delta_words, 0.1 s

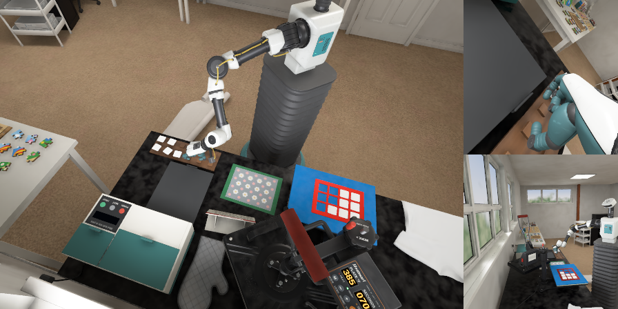R -147 1064 685, -7 99 10, -100 -6 -3, 28, tips 16 17 107, 16 76 108, 6 43 74, -10 40 66, -21 39 59. Base. Camera 1124, 4 83 56, 100 -4 0

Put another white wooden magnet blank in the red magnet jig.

R left 49 down 6 away 27 tipnear 1 cw 6 close 1t500500500i500500500m500500500r500500500l500500500 B500500500
